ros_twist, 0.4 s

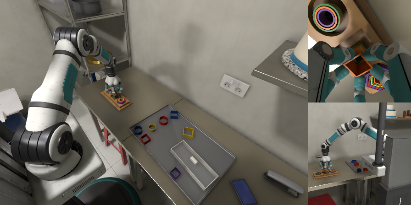R 501 461 870, 0 0 -100, 3 -100 0, 33, tips 0 -25 146, 22 -7 145, 14 20 146, -14 20 146, -23 -7 146. Base. Camera 140 -377 1595, 49 54 -69, 76 -65 3

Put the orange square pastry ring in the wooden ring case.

twist: {linear: {x: 0.000, y: 0.000, z: -0.015}, angular: {x: 0.00, y: 0.00, z: -0.01}}
gripper: {position: 0.018}
thumb: {thumb_x: 0.000, thumb_y: 0.000, thumb_z: 0.000}
index: {index_x: 0.000, index_y: 0.000, index_z: 0.000}
middle: {middle_x: 0.000, middle_y: 0.000, middle_z: 0.000}
ring: {ring_x: 0.000, ring_y: 0.000, ring_z: 0.000}
little: {little_x: 0.000, little_y: 0.000, little_z: 0.000}
cmd_vel: {linear: {x: 0.000, y: 0.000}, angular: {z: 0.000}}
